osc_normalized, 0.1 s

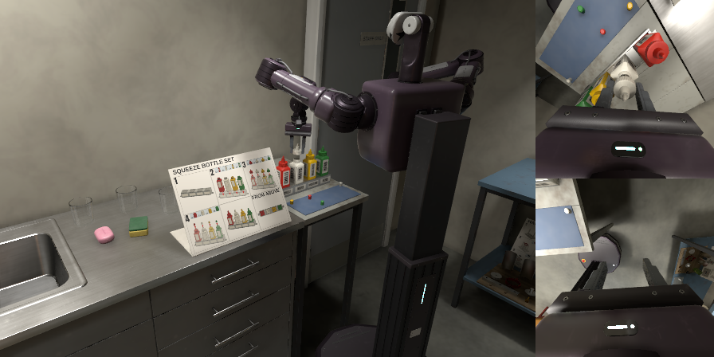R 402 -240 207, 0 0 -100, 26 -97 0, 64. L 499 166 193, 0 1 -100, 53 85 0, 38. Base. Camera -947 912 751, 85 -36 -39, -38 -92 1

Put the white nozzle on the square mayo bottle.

[0.000, 0.000, 0.000, 0.000, 0.000, 0.000, -0.17, 0.001, -0.002, -0.046, 0.000, 0.000, 0.000, 0.48, 0.000, 0.000, 0.000]
